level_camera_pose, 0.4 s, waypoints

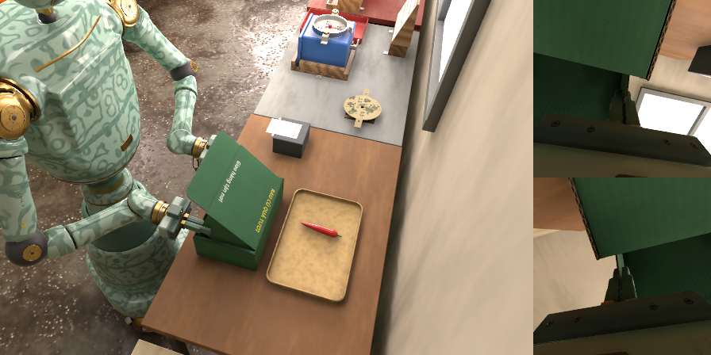R -153 970 638, 95 9 -30, 31 -1 95, 2. L -70 968 887, 95 12 -29, 29 1 96, 2. Base. Camera 1113, 1 76 65, 100 -1 0
R462742409595509470531499595002 L483742472595512471529501596002 B500500500

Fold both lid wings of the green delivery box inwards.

R462743409595511469531500595000 L483743472595513472529500596000
